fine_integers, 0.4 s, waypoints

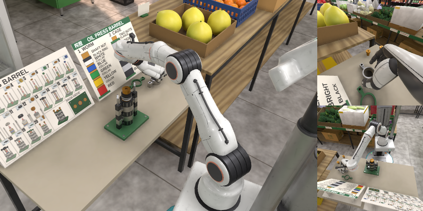R 557 -513 61, 16 -47 -87, -94 -33 0, 45, tips 21 20 177, 21 112 178, 9 62 105, -14 57 93, -30 55 85. Base. Camera 73 635 959, 27 -69 -67, -91 -41 6
55740,-51286,6097,22670,-16092,6015,4549,2121,2032,17675,2098,11212,17814,899,6210,10543,-1384,5676,9344,-3047,5541,8452,0,0,0

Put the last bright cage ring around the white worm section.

55173,-51455,2461,22563,-16103,6070,4532,2131,1973,17676,2094,11220,17815,829,6212,10564,-1387,5626,9271,-3002,5542,8395,2,9,0
